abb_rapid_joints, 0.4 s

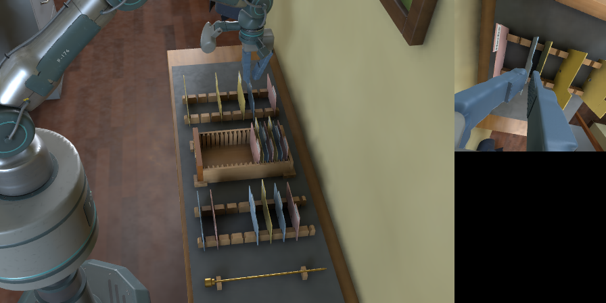R joints -18 48 72 0 61 -65, 672 204 126, -1 0 -100, -99 13 1, 8. Torso joints 221. Base. Camera 305 -898 1041, 18 66 -73, 97 -26 1
MoveAbsJ [-17.6,47.9,72.0,0.0,60.7,-64.9], vmax, fine, tool0;
g_MoveTo 8.0;
Set_torso [221.2];
Set_base [0.0,0.0,0.0];

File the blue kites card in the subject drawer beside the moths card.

MoveAbsJ [-17.5,48.2,72.4,0.0,60.1,-65.0], vmax, fine, tool0;
g_MoveTo 9.0;
